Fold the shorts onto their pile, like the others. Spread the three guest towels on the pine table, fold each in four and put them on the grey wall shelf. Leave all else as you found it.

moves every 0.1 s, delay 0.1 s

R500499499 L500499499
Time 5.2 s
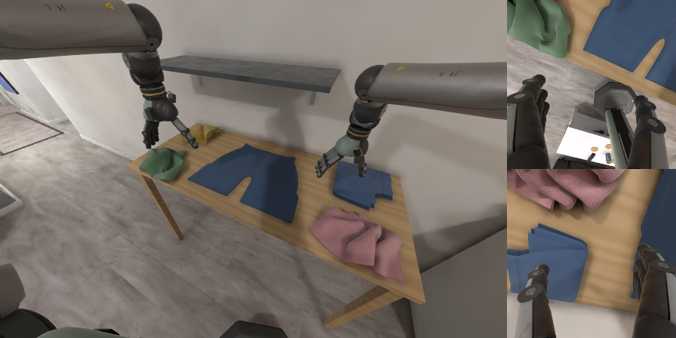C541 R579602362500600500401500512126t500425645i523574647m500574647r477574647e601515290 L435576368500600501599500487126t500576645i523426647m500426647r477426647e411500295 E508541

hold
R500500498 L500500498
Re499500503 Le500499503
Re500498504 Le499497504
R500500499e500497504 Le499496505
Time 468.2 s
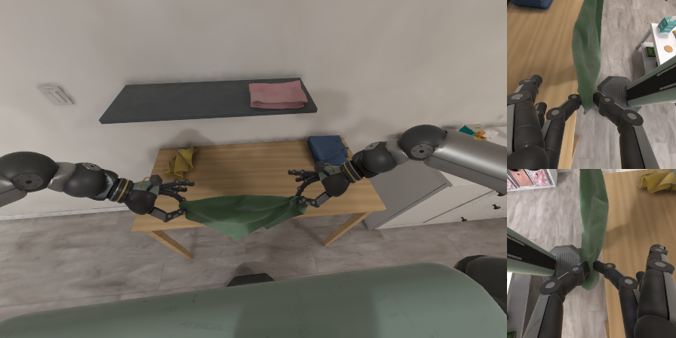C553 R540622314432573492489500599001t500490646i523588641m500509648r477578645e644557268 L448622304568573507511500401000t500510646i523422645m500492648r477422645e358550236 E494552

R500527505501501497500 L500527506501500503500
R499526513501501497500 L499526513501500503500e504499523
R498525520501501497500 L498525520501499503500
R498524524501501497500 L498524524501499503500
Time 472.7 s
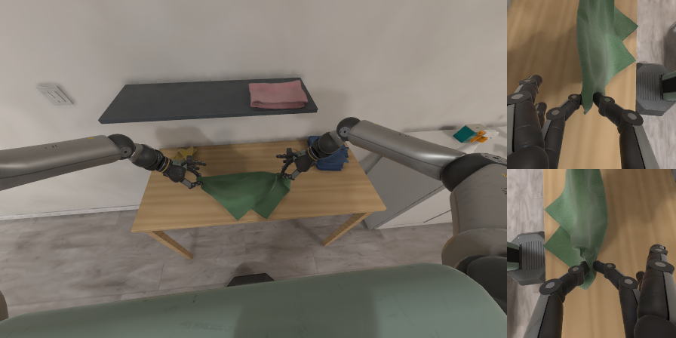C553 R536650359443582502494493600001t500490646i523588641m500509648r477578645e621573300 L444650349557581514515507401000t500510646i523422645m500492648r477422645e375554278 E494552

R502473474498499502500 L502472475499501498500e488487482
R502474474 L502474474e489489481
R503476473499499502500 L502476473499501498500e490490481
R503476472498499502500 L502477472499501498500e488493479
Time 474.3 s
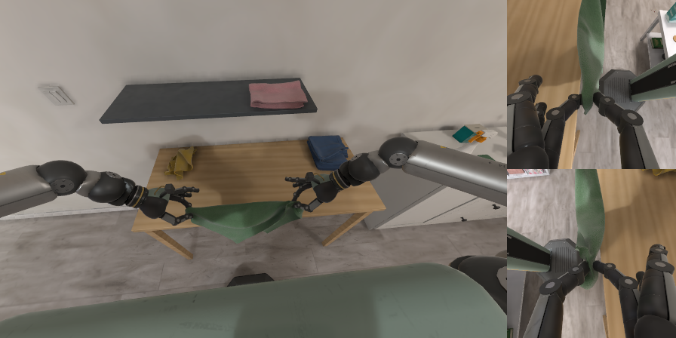C552 R540636317437577494490499599001t500490646i523588641m500509648r477578645e642562273 L448636307563577507511500401000t500510646i523422645m500492648r477422645e360550245 E494552

R499530517 L499530516502499502500e506506524
R498527519502501498500 L498527519502499502500
R498525522502502498500 L497524522502499502500
R498524525502502498500 L498524525502499502500
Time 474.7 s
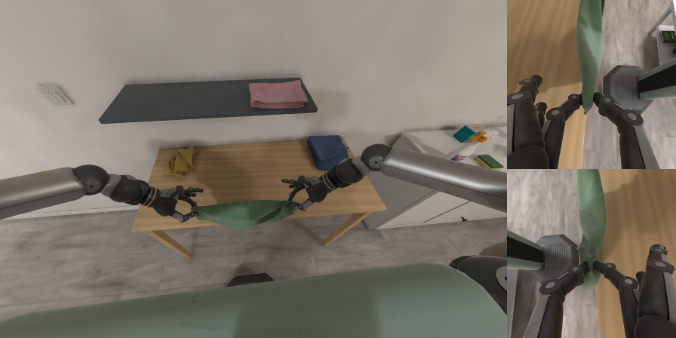C553 R539650325439579496491498600001t500490646i523588641m500509648r477578645e638568279 L447650315560579509512502401000t500510646i523422645m500492648r477422645e363553255 E494552

R498523526502501498500 L498523526501498502500
R498523526502501498500 L497523526501498502500
R498523525 L497523526502499502500
R498523525502501498500 L498523525502499502500
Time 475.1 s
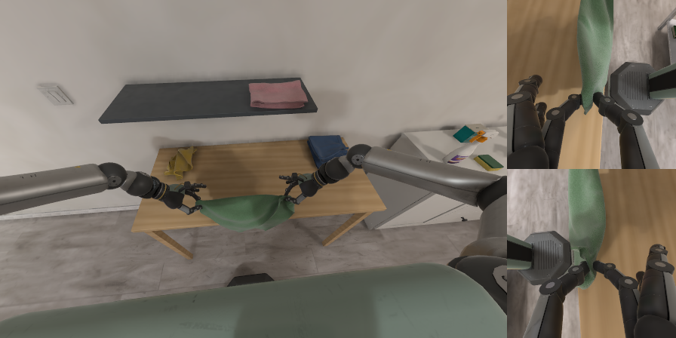C553 R538660337441581499492496600001t500490646i523588641m500509648r477578645e632574286 L446661327558581511513504401000t500510646i523422645m500492648r477422645e368557266 E494552

R497523525502502498500 L498522525502499502500
R497522526502502498500e481510518 L497522526502499502500e517510523
R498521527 L497521527502498502500e518510522
R498519528502501498500 L497520527502498502500e519513522
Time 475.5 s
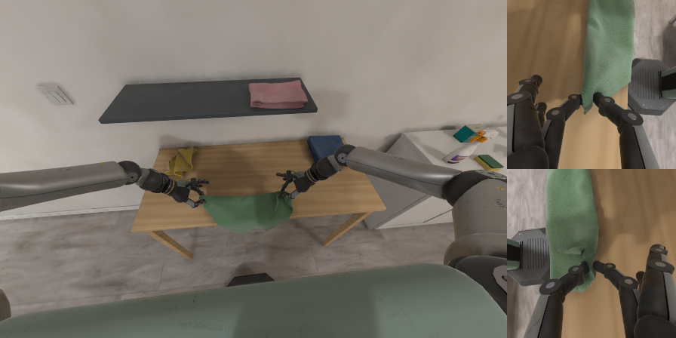C553 R537671349443582502494494600001t500490646i523588641m500509648r477578645e624580294 L445671339555582513514506401000t500510646i523422645m500492648r477422645e374562276 E494552

R497518527503502498500 L498518527502499502500
R498515525503502498500 L498515525502499503500
R499512522502501498500 L498512523
R498509517 L499509517501499501500
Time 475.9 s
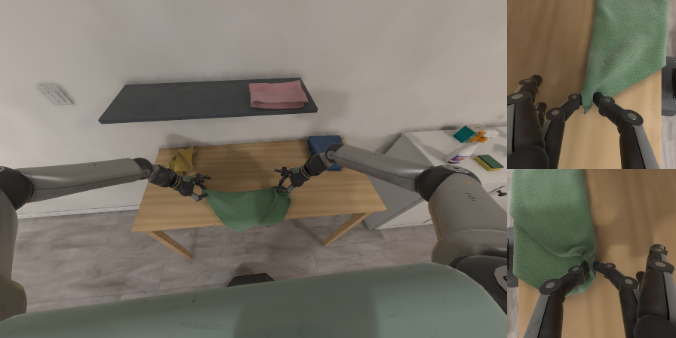C553 R536678359445583505495491600001t500490646i523588641m500509648r477578645e615584300 L444678349553583516516509402000t500510646i523422645m500492648r477422645e382567284 E494552

R498506511501501499500 L499506511501499501500
R500502505 L499502505501499501500
hold
R500498499501500499500
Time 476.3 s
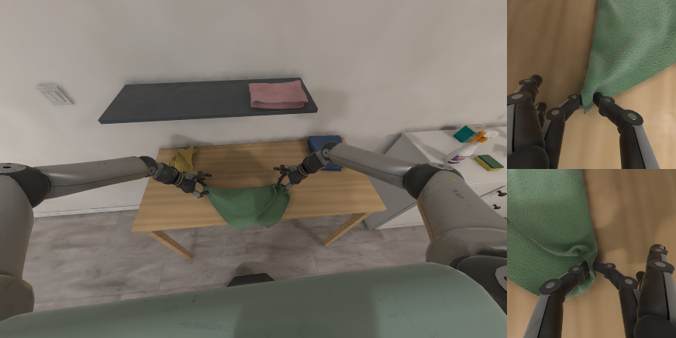C553 R535682365446584506496490599001t500490646i523588641m500509648r477578645e610585303 L443682355552584517517510402000t500510646i523422645m500492648r477422645e386570287 E494552

L500499499
hold
hold
hold
R500499499
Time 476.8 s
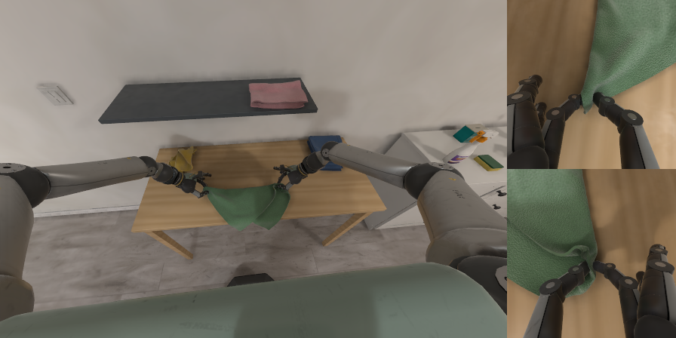C553 R535681365447584506496490599001t500490646i523588641m500509648r477578645e610585303 L443682355551584517517510402000t500510646i523422645m500492648r477422645e386570287 E494552

R500499500
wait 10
Rt500527484m500460472
Rt500518490i500504497m500471482r500507497
Rt500500497m500494494r500517491
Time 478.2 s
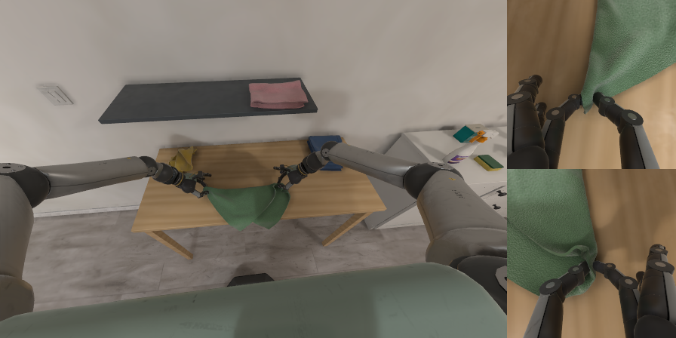C553 R535681365447584506496490599001t500490646i523588641m500509648r477578645e610585304 L443682355551584517517510402000t500510646i523422645m500492648r477422645e386570287 E494552

Rt500487499i500510492m500512498r500519489
Rt500485500i500511492m500515499r500517488
Rt500484500m500516500r500511491
Rt500491500m500508501r500504496
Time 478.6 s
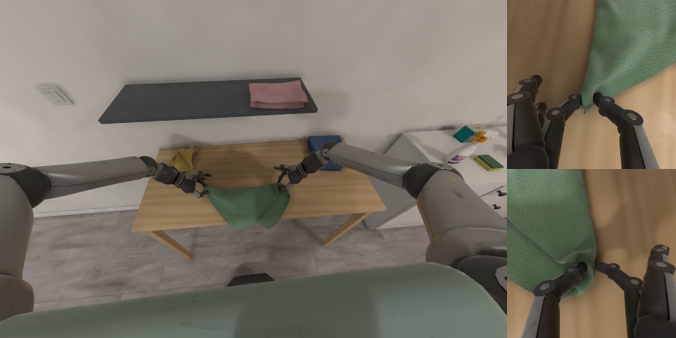C553 R535681365447584507496490599010t500485644i523591639m500513646r477594636e610585303 L443682355551584517517510402000t500510646i523422645m500492648r477422645e386570287 E494552

Rt500497500m500502500r500504496
Ri500504497r500504496
Rt500501500i500504496m500499500r500502498
Ri500504496
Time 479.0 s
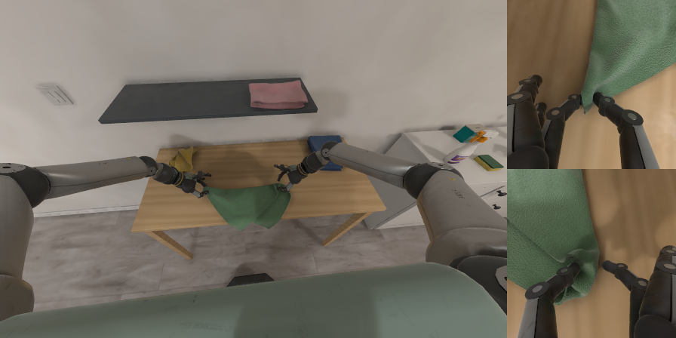C553 R535681365447584507496490599032t500474645i523598633m500524646r477598633e610585303 L443682355551584517517510402000t500510646i523422645m500492648r477422645e386570287 E494552

hold
Rr500502498
Rt500498500m500502500
R503494499t500494500m500506500
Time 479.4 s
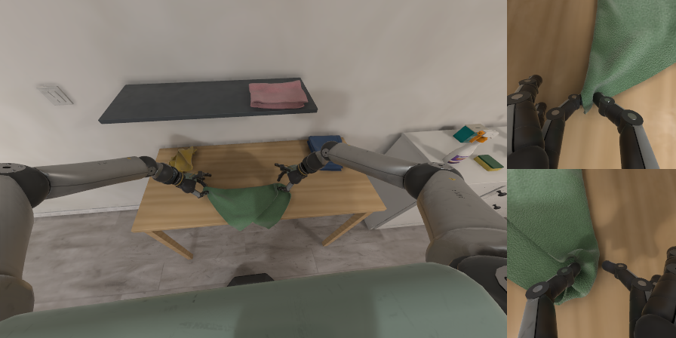C553 R535681365447584507496490599031t500475645i523602629m500523646r477596635e610585303 L443682355551584517517510402000t500510646i523422645m500492648r477422645e386570287 E494552

R506488499t500491500m500509500
R509481499t500489500m500511500r500505496
R511478498501500501500t500490500m500510500
R513477495506497500500r500504497
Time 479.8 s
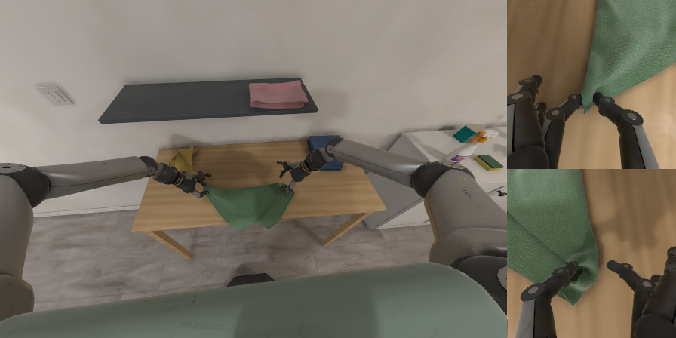C553 R538676365447584507496489599049t500466645i523602629m500533646r477597635e613583302 L443682355551584517517510402000t500510646i523422645m500492648r477422645e386570287 E494552

R514476493511494499500r500504496
R514476489514493499500r500504497
R513478486515493500500e526485478
R513480484515493499500
